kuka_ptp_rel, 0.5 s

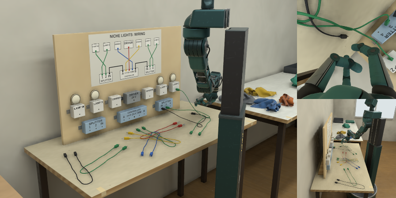R joints 93 36 61 4 -95 -77, 157 -528 73, 67 -20 -72, 69 -18 70, 34, tips 0 30 107, 21 12 152, -20 12 152. Torso joints 729. Base. Camera -264 1595 735, 34 -90 -28, -94 -35 -1

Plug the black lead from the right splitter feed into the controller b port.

PTP_REL {A1 -1.73, A2 3.06, A3 -11.33, A4 0.41, A5 7.12, A6 -0.05}
GRIP(34.2)
